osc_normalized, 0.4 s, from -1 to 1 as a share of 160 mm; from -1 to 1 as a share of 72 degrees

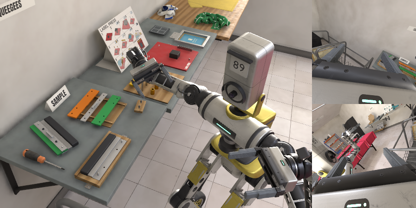R 303 -213 1208, 22 97 -10, 88 -24 -40, 110. L 399 259 1257, 86 -50 -7, -50 -87 2, 110. Base. Camera 886 474 1861, -50 -59 -63, -79 62 5

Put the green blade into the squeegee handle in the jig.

[-0.001, 0.000, 0.003, 0.000, 0.000, 0.000, -1.00, 0.000, 0.000, 0.000, 0.000, 0.000, 0.000, -1.00, 0.450, 0.000, 0.000]
